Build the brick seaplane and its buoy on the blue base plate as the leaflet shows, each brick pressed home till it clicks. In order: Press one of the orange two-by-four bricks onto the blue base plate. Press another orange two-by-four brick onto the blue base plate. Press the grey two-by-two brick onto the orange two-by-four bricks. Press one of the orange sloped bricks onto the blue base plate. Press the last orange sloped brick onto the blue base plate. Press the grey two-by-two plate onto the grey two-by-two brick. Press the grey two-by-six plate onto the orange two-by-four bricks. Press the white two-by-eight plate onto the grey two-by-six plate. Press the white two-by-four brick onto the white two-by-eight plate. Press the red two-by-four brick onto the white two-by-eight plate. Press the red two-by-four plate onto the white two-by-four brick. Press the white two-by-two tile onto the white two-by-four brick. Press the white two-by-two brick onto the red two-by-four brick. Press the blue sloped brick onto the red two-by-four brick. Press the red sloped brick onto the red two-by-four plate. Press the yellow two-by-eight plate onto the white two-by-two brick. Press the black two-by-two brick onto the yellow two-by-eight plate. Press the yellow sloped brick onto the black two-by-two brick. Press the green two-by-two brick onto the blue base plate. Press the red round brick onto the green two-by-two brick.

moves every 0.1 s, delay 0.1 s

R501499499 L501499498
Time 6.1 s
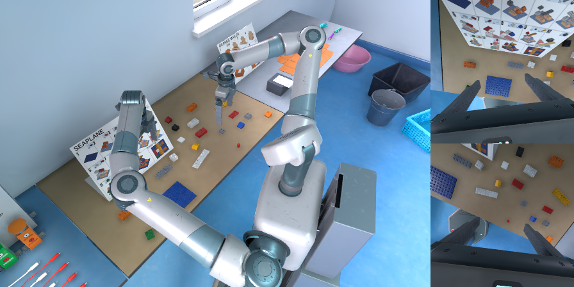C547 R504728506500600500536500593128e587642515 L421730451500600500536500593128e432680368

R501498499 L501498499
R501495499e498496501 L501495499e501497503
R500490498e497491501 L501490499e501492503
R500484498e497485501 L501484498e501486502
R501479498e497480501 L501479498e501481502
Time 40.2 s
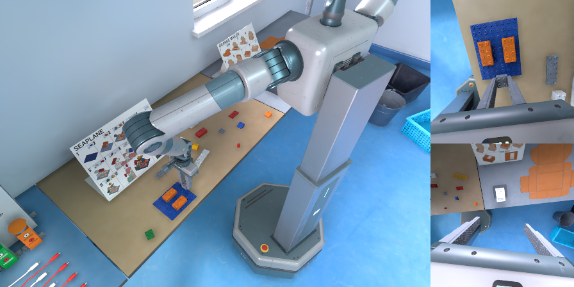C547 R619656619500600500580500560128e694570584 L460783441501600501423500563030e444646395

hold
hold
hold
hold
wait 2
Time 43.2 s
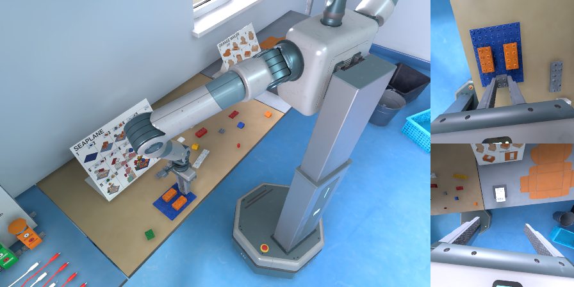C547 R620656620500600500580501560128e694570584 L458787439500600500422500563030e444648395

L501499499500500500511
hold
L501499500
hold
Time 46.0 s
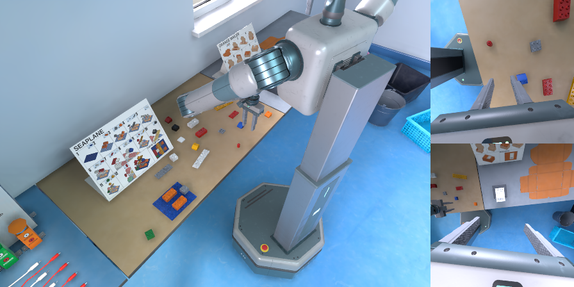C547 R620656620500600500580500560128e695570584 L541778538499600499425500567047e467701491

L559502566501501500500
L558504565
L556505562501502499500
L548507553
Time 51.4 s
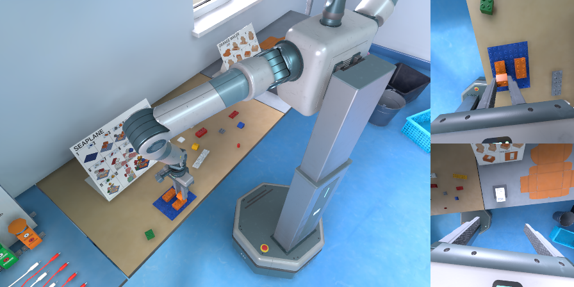C547 R619656620500600500580500560128e694570584 L455777423500600500423500564030e449635386

L471516465
L485519481
L494515493
L499509497
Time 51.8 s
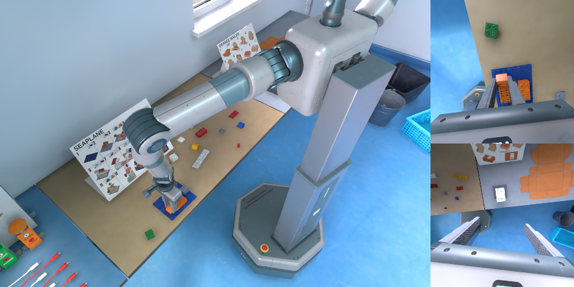C547 R619656620500600500580500560128e694570584 L446783412501600500423500564030e450634385

hold
hold
hold
hold
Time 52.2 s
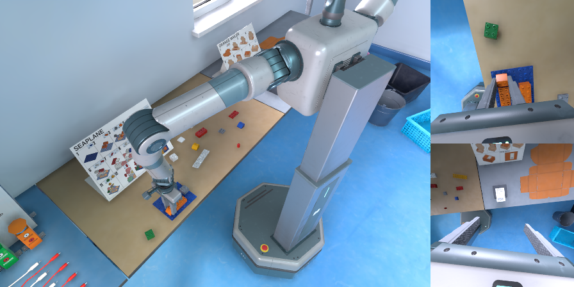C547 R619656620500600500580500560128e694570584 L446784412500600500423500564030e449636386

L503501502
L505503504
L505504505
L504504503
L501502502
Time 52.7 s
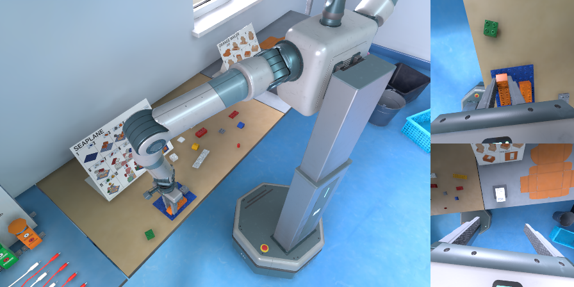C547 R619656620500600500580500560128e694570584 L446785413500600500423500564030e449637386

L500501501
L501500501
L502500501
L503500499
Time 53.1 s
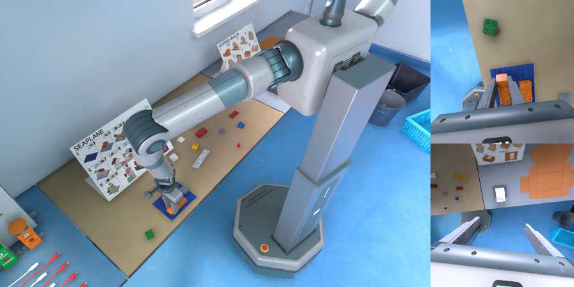C547 R619656620500600500580500560128e694570584 L447786413500600500423500564030e449638387

L503500498
L502500499
L501501500
L500505500
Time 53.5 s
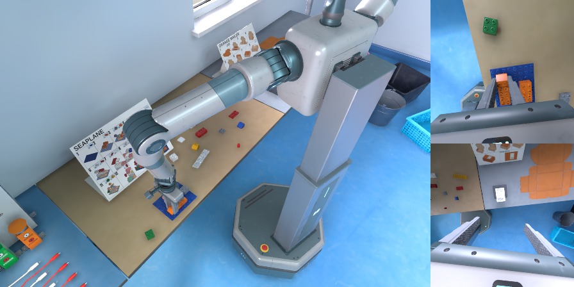C547 R619656620500600500580500560128e694570584 L447786413500600500423500564030e449638387

L500509500
L500510500
hold
hold
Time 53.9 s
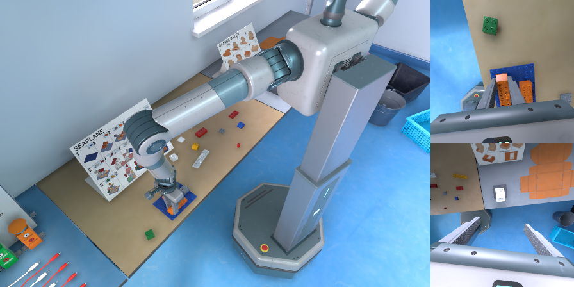C547 R620656620500600500580501560128e694570584 L447787413500600500423500564030e448639387

hold
hold
L501503499
L501500499
L501499499
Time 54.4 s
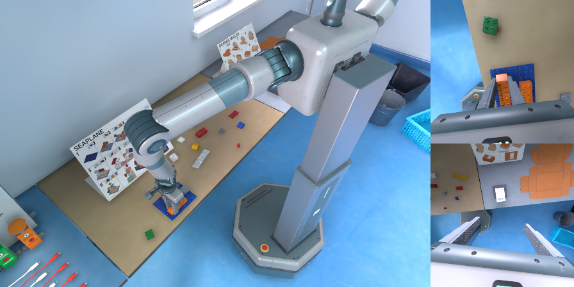C547 R620656620500600499580501560128e694570584 L447787413500600500423500564030e448639387

L501499499500500500511
hold
hold
hold
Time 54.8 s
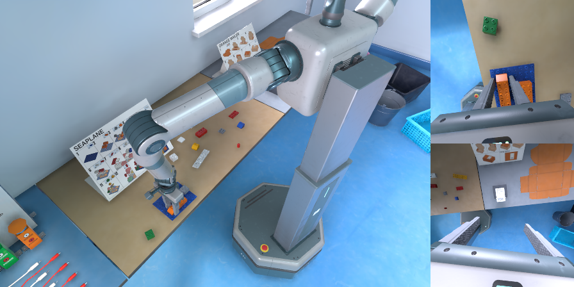C547 R619656620500600500580500560128e694570584 L447787413500600500423500564041e448639387

L501497500
L501488500
L500478503
L498474520500498501500
L498477542500497501500
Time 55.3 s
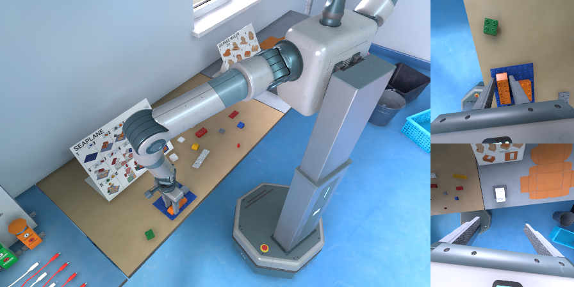C547 R619656620500600500580500560128e694570584 L447784413500600500423500563041e449636386

L502483564499495501500
L509489578499494501506
L517493585499494501500
L524495586499494501500e480534540
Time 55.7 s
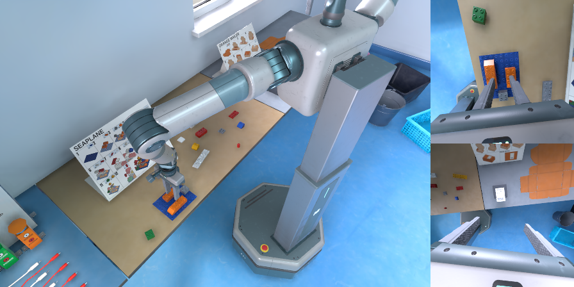C547 R619656620500600500580500560128e694570584 L447778430499600499420500560048e448637388

L529495585499494501500e479537549
L532496585499494501500
L535497584499494501500
L535497585499494501500
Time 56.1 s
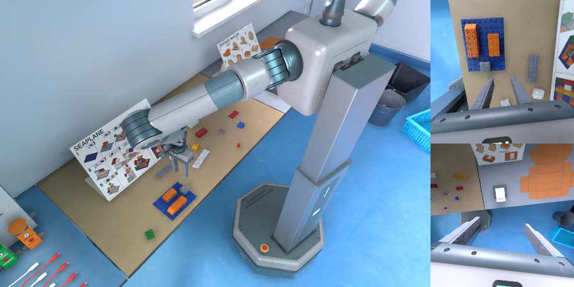C547 R619656620500600500580500560128e694570584 L455777458498600498416500554047e441649402

L534498585499494501500
L531498586499494501500e492540578
L525499587499494501500e495534581
L518500588499494501500e499529583
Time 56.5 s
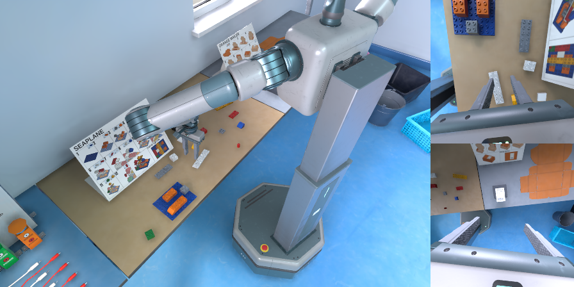C547 R619656620500600500580500560128e695570584 L465776486498600496412500548047e437663424

L505500588499494501500e503523580
L491501587499493501500e506516576
L472501581499493501500
L456501574499493501500
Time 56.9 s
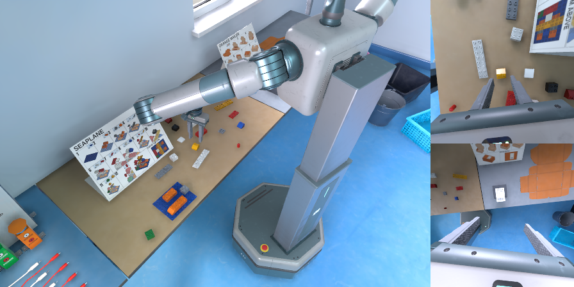C547 R619656620500600500580500560128e695570584 L467777515497600494409500542047e437671450

L440501562500494500500
L430502551500495500500
L421503541501495501500
L416504532500496501500
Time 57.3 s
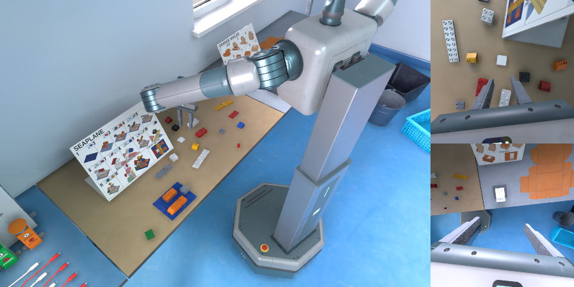C547 R620656620500600500580500560128e695570584 L450778536498600492406501535047e438672467

L414504524500496501500
L416504519500497501500
L426505513501497502500
L439507508
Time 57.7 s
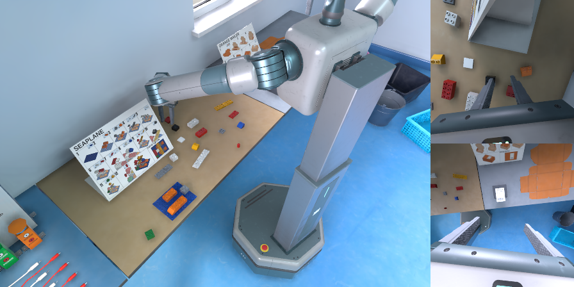C547 R620656620500600500580500560128e695570584 L423779546499600491405502531047e441673478

L459505503
hold
L491501498
L497500497500500501500
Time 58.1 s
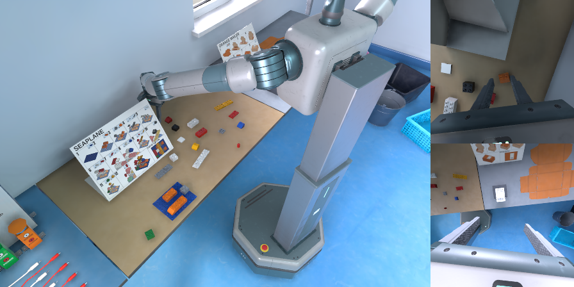C547 R619656620500600500580500560128e695570584 L408781549498600492404501529047e446675487

hold
hold
L500500499
hold
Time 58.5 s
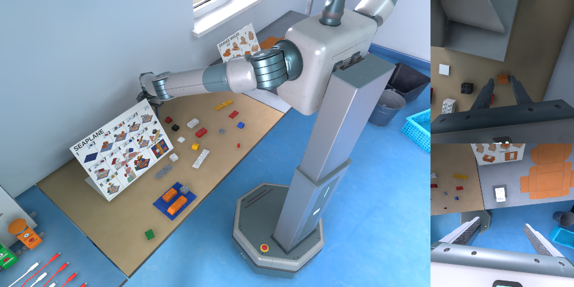C547 R620656620500600500580500560128e695570584 L407782548497600492404500529047e446675488

hold
hold
L501509499500497500500
L500518500500495500500
L501520500500495500500
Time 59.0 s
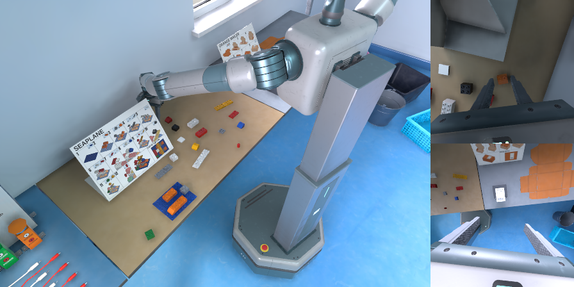C547 R620656620500600500580500560128e695570584 L407782548497600492404500528047e446675488

L500515500
hold
L500503499500499500460
L501500499500500500460
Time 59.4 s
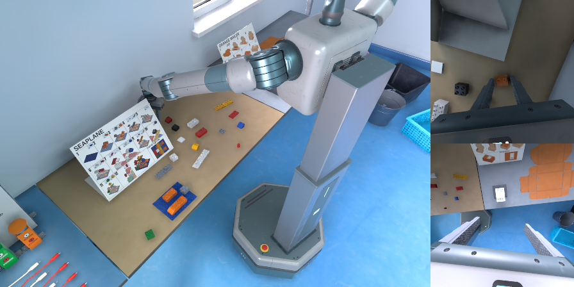C547 R620656620500600500580500560128e695570584 L407788549498600491403500524047e451679493

L501499498500500500469
hold
hold
L501497498
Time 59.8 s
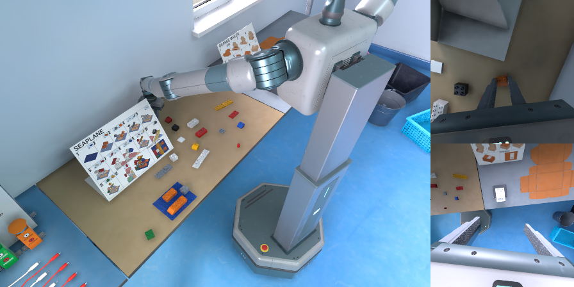C547 R620656620500600500580500560128e695570584 L407788549498600491403500524030e451679494

L503494498
L513487497500497500500
L525480495501494500500
L536476491501491500500
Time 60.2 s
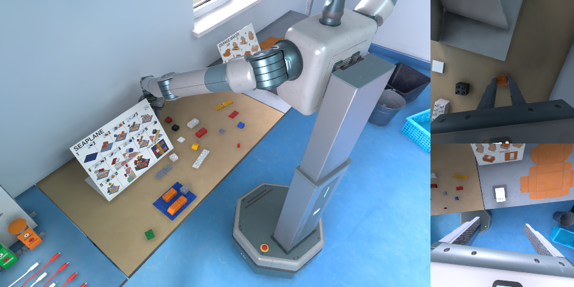C547 R620656620500600499580501560128e695570584 L408787549498600491403500523030e449678491

L551476486500488499500
L563479482500484499500
L573482477500480499500
L578484473500476499500
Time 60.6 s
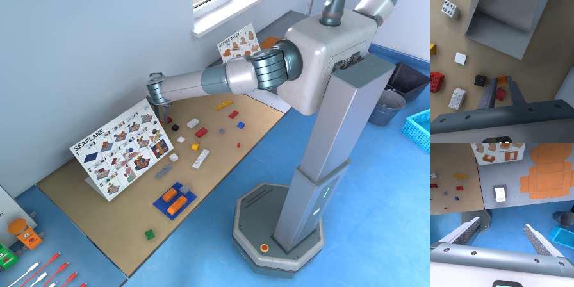C547 R620656620500600499580501560128e695570584 L422780546498600492401499511030e441673478

L579485466500472499500e490497466
L577486460499468498500
L570488450499463498500
L562490440499459498500
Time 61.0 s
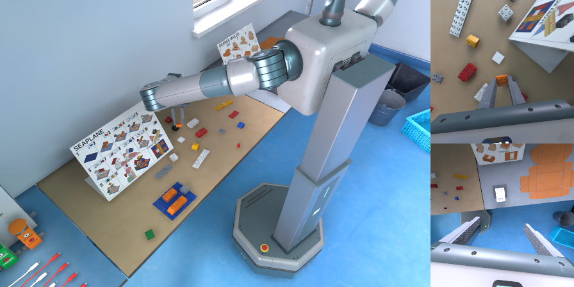C547 R620656620500600499580501560128e695570584 L447775537500600492402499482030e438672465

L546491429500455499500
L529493421500452499500
L509494417500451499500
L494496415499452499500e501476418
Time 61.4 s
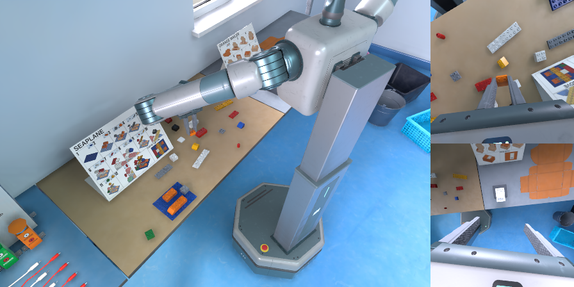C547 R620656620500600499580501560128e695570584 L463772516504600493421500439030e437672446

L480497417499454499500e503467421
L471499419499456499500
L465500422500458500500
L461500423500459500500
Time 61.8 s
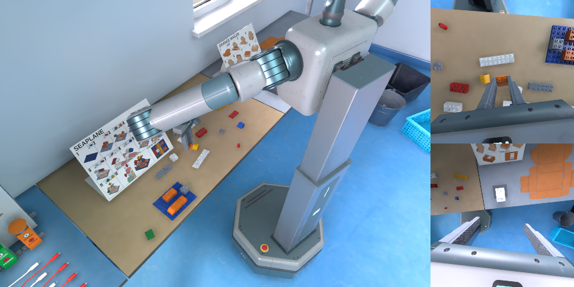C547 R619656620500600499580501560128e695570584 L459772489508600496462500407030e438663419

L459501423500460500500
L458502423500460500500
L459503423500460500500
L461504422499460501500
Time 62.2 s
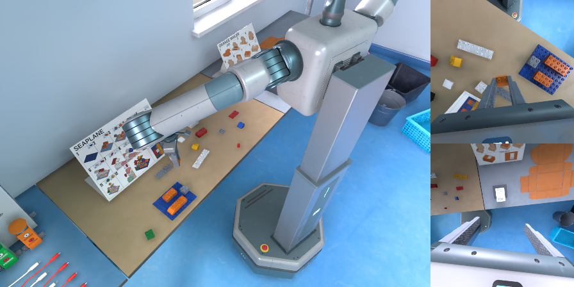C547 R619656620500600500580501560128e695570584 L447772465510600501507500400030e442650400

L466506421499458501500
L473509420499457501500
L482514425500459501500
L491518435500464501500
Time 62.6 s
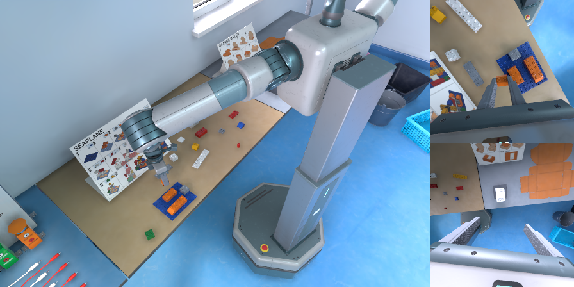C547 R619656620500600500580500560128e695570584 L436775439509600504552499414030e447638390

L497522456500475501500
L500523476
L500517490
L501510497
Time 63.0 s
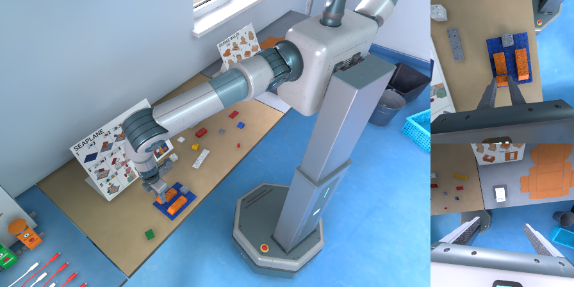C547 R619656619500600500580500560128e694570584 L434781423506600507576500435030e448637388

hold
L501500499
L501499499500500500500
hold
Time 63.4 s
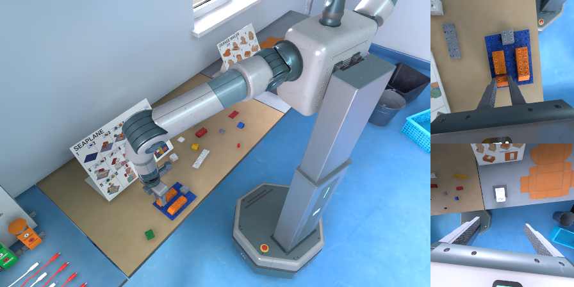C547 R619656620500600500580500560128e694570584 L434784422506600507577500436030e448639388

hold
hold
L502502502
L503504503
L503504503
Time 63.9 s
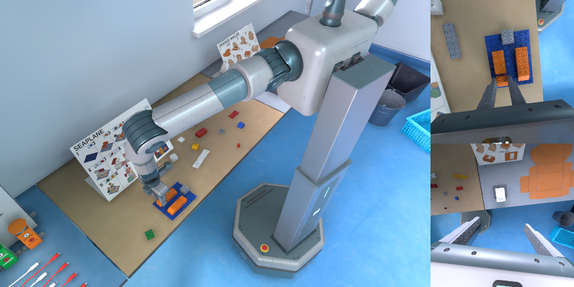C547 R619656620500600500580500560128e694570584 L434784422506600507577500436030e448639388

L502503502
L501502502
L500501502
L501501502
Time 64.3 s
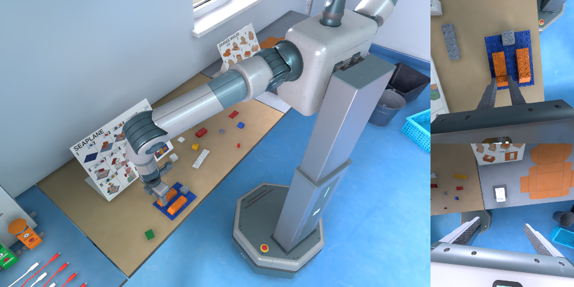C547 R619656620500600500580500560128e694570584 L434785423506600507577500436030e447640389

L503501501
L503501499
L503501498
L502501499
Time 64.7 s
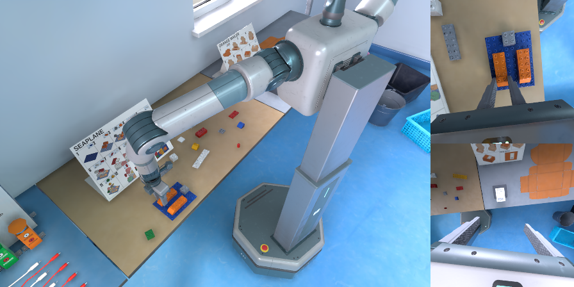C547 R619656620500600500580500560128e694570584 L434786423506600507577500436030e447641389

L501502500
L500505501
L500509500
L500510500
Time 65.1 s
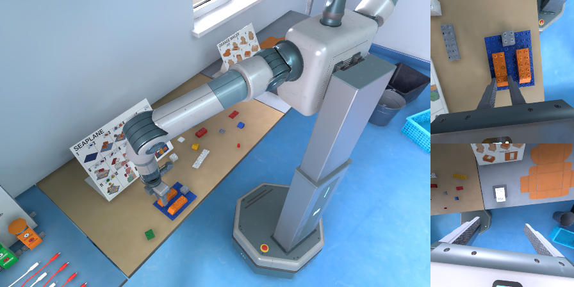C547 R620656620500600500580500560128e694570584 L435786423506600506577499436030e447641389

hold
hold
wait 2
L501503500
L501500499
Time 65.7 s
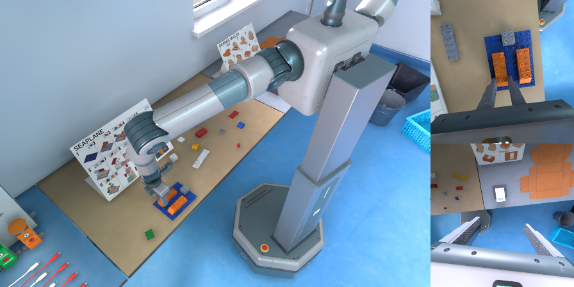C547 R620656620500600499580501560128e694570584 L435787423506600507577500436030e447642389

L501499499
L501499499500499500511
hold
hold
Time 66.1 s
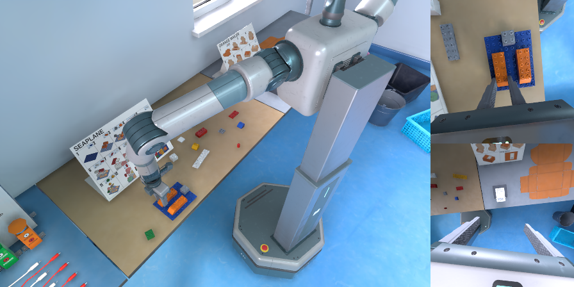C547 R619656620500600500580500560128e694570584 L435787423506600507577500436032e447641389

hold
L501497500
L501488500
L502477503500503500500
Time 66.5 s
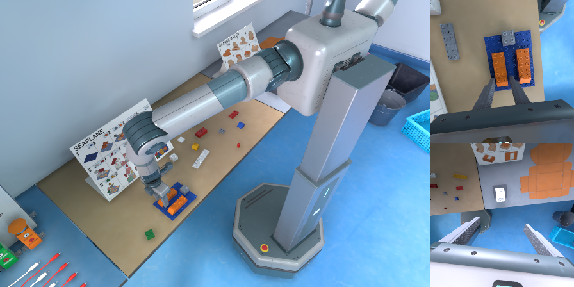C547 R619656620500600500580500560128e694570584 L435786423506600507578500437041e447641389

L511474517500514501500
L523477535499527501500
L534484554499541501500
L541489567499550501506
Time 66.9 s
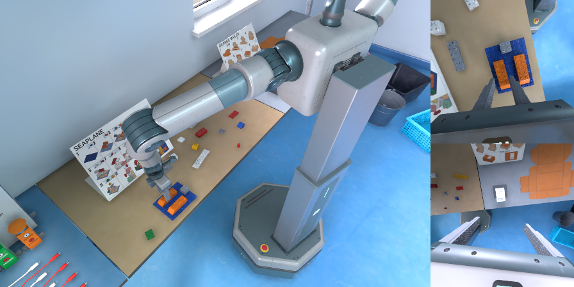C547 R619656619500600500580500560128e694570584 L439779429506600505565500424041e448637388

L544492575500556501500e489532524
L546494576500558502500e486537533
L547495577500559502500
L547497577500559502500
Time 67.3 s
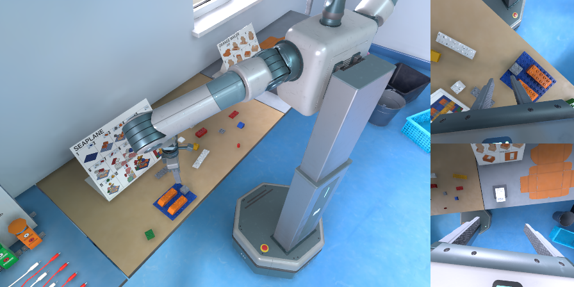C547 R619656620500600500580500560128e694570584 L453777453507600500509500400047e445646394

L547498577501559502500
L547499578501558502500
L547499578502558501500
L547500578502558501500e494542580
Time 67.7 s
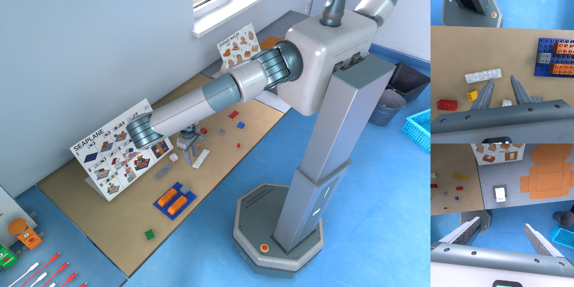C547 R619656620500600500580500560128e694570584 L467777479504600497446499416047e440661411

L548500577502559501500
L548501577502559501500
L548502577502559501500
L548503577502559501500e512521596
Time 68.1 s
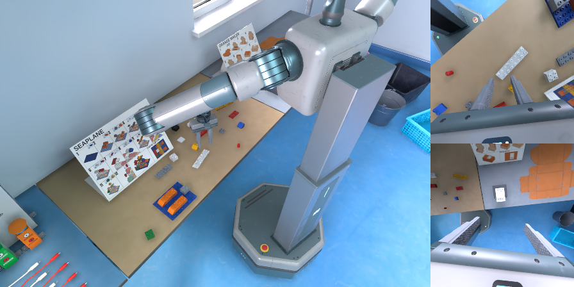C547 R619656620500600500580500560128e695570584 L482777504501600497406500467047e439674437

L547505576502558500500e517515596
L546506574502556500500e521509593
L539509563501548500500
L531510549501538499500
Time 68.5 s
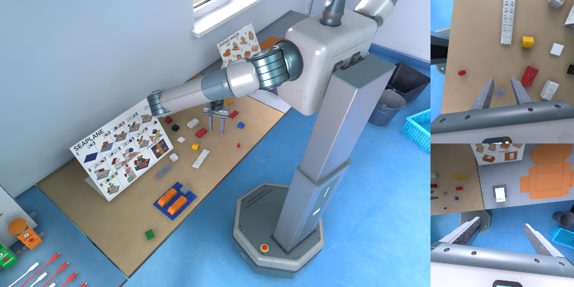C547 R620656620500600500580500560128e695570584 L497779529499600499405500530047e443681468

L519508530501524499500
hold
L503501504501505500500
L501500500
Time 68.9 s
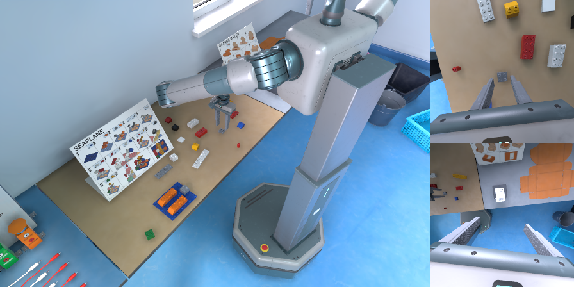C547 R620656620500600499580501560128e695570584 L503782540500600499416500555047e448682483

hold
hold
L500513499
L499524498500501499500
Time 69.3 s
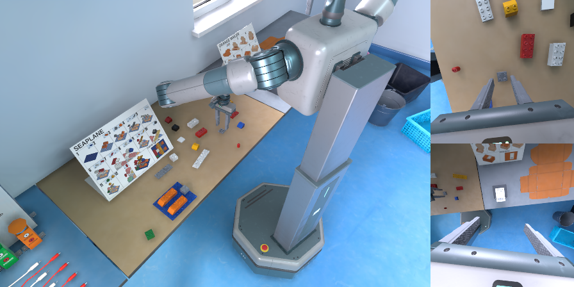C547 R620656620500600500580501560128e695570584 L503782540499600500417500556047e448682484

L499526497
L499518498
L499509499
L500504499501500500460
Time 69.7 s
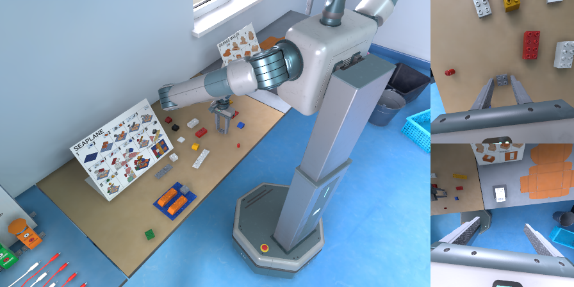C547 R620656620500600499580501560128e695570584 L503789540500600500417501556047e450685483

L500501499501500500460
L500500499501500500461
hold
L500499499
L500497499
